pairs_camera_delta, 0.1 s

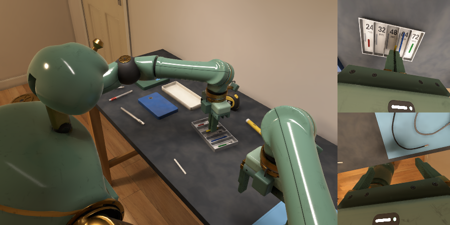R 204 197 598, 0 81 58, 59 47 -66, 110. L 152 51 974, 0 81 58, 39 53 -75, 3. Camera 659, 0 -81 -58

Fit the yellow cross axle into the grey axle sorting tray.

R: position x=+0 y=+0 z=+0 | L: position x=+2 y=-3 z=+15 rotation rx=+0.1 ry=-1.8 rz=-0.9 grip=-3
